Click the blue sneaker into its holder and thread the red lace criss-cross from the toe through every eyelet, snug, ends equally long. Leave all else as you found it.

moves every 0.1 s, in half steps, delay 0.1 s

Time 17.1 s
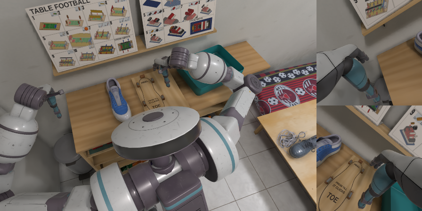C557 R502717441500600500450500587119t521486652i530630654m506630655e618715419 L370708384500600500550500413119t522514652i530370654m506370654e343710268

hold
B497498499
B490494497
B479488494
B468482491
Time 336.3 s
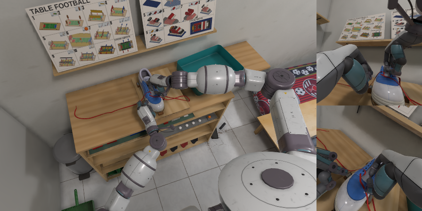C557 R492741431484599505432485572001t524542633i527574635m509555593e633679396 L480739408493541591565571473000t530447600i526441653m508446593e440763258

R500504500t500505500i500495500
hold
R499502502t500504500i501495500
Rt500499500i501495500
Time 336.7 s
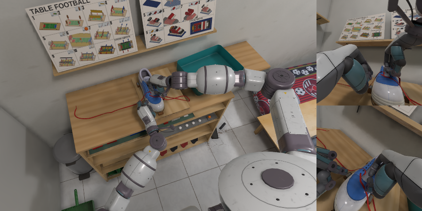C557 R492742431484599505432485572000t524546633i527570635m509555593e633679396 L480739408493541591565571473000t530447600i526441653m508446593e440763258

Ri501495500
Ri500495499
Ri500499500
Rt500503500i500498499m500500498
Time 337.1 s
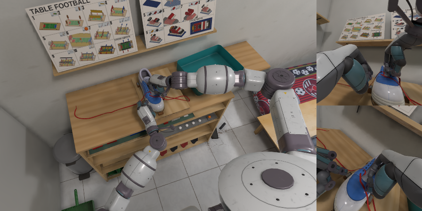C557 R492742431484599505432485572000t524545633i528564635m509555593e633679396 L480739408493541591565571473000t530447600i526441653m508446593e440763258

Rt501505499i501497498m500499496
Rt501506498i501496497
Ri501496498m500500496
Rm500500496
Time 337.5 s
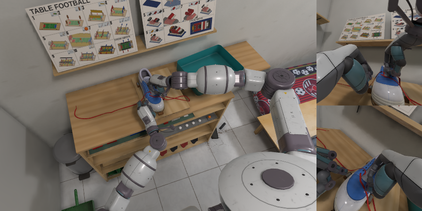C557 R492742431484599505432485572000t525546633i528563635m509554590e633679396 L480738408493541591565571473000t530447600i526441653m508446593e440763258

Rm500500496
Rm500500496
Rt500507498i500495497m500500496 L496498499500502500500
Rt500509497i501493496m500500496 L486484486496508494500
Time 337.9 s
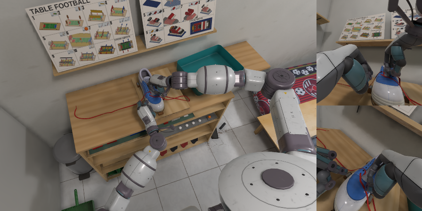C557 R492742431484599505432485572000t525546633i528563635m509554585e633679396 L480738408493541591565571473000t530447600i526441653m508446593e440763258

R497502501t501510496m500500496 L475468476490516488500
R494498498i502492495 L468456470486520485500
R489494494m500501498 L467456467485520484500e424420462
R487490489m500502498 L469456468485520484500e427412461
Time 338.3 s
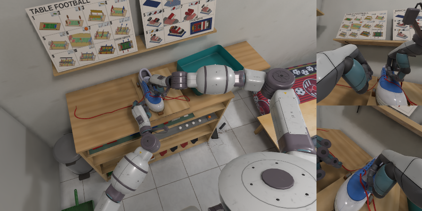C557 R491741431484599505432485572000t525547633i529563635m509554580e633679396 L476732403507548588567563461000t530447600i526441653m508446593e432755252

R487486489t500509496 L469456468485520484500
R488480487 L469456468485520484500
R488480485 L469458468486522485500
R487476483 L468458470486522485500
